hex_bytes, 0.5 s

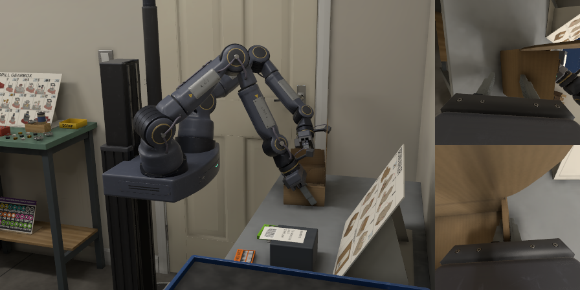R 300 662 1619, 55 83 -12, -22 0 -98, 9. L 332 620 1868, 1 69 -72, -28 -69 -67, 55. Base. Camera 684, -1 28 96, 100 3 0

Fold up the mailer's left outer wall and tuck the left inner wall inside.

800800800800800800F4D88D9858E97ED81E8587FA800800800
